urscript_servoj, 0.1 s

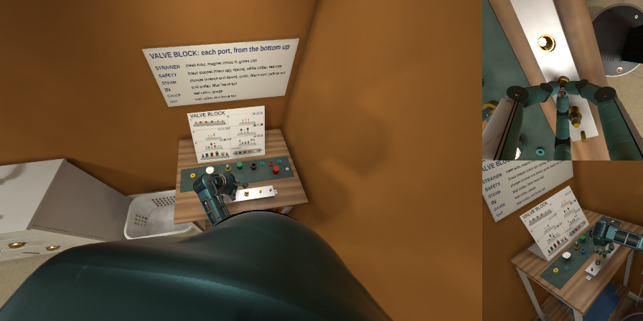R joints -49 3 102 -48 -93 -120, 366 166 75, 7 -19 -98, -92 37 -14, 10, tips 0 -14 152, 11 6 152, -12 7 152. Torso joints 812. Base. Head 20 57. Camera 96 24 844, 51 18 -84, 34 -94 0
servoj([-0.8569, 0.0480, 1.7853, -0.8336, -1.6154, -2.0857])
rq_move(237)
set_thumb([0.000, -0.014, 0.152])
set_index([0.011, 0.006, 0.152])
set_middle([-0.012, 0.007, 0.152])
set_torso([0.812])
set_base([0.000, 0.000, 0.0000])
set_head([0.3430, 0.9954])

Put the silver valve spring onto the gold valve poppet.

servoj([-0.8569, 0.0456, 1.7652, -0.8332, -1.6002, -2.0685])
rq_move(255)
set_thumb([0.000, -0.008, 0.150])
set_index([0.005, 0.002, 0.148])
set_middle([-0.006, 0.003, 0.149])
set_base([0.000, 0.000, 0.0002])
